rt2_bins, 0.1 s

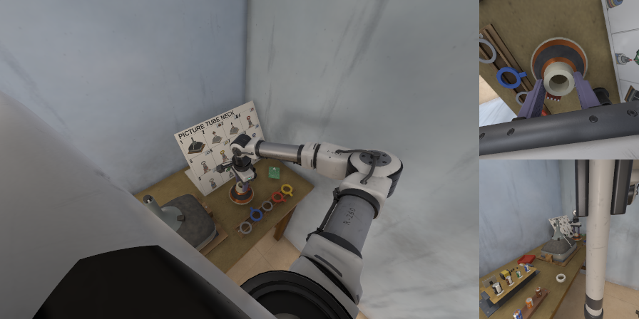R 610 297 99, 0 0 -100, 42 91 0, 45. Base. Head 35 46. Camera 236 46 721, 57 40 -72, 57 -82 0

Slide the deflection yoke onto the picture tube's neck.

0 120 131 144 128 128 121 173 128 128 128 128 128
